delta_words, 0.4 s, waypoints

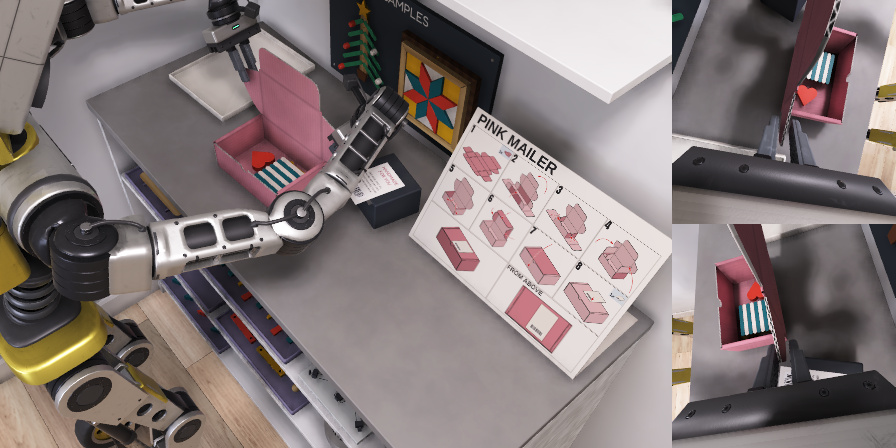R -2 944 994, -40 82 41, 73 1 68, 16. L -199 923 1201, 31 89 -33, -72 0 -69, 16. Base. Camera 1090, -1 77 64, 100 1 0

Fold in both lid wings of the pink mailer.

R left 1 down 1 tipaway 0 close 16 L right 1 down 1 tipaway 0 close 16 B500500499
